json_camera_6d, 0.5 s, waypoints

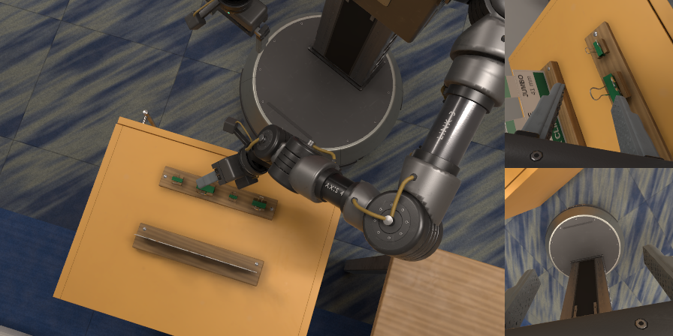R -29 -272 1082, 0 18 98, -76 -64 12, 110. L -88 24 1226, -67 30 68, 64 -23 73, 51. Camera 1321, 0 -18 -98
{"right": {"position": [-0.029, -0.272, 1.082], "rotation": [-0.653, 0.744, -0.139, -0.757, -0.642, 0.118], "gripper": 0.110}, "left": {"position": [-0.088, 0.024, 1.226], "rotation": [-0.378, -0.925, 0.039, 0.644, -0.233, 0.729], "gripper": 0.051}}

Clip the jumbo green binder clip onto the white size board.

{"right": {"position": [-0.029, -0.272, 1.082], "rotation": [-0.653, 0.744, -0.139, -0.757, -0.642, 0.118], "gripper": 0.110}, "left": {"position": [-0.094, 0.034, 1.228], "rotation": [-0.556, -0.693, -0.459, 0.454, -0.716, 0.531], "gripper": 0.051}}
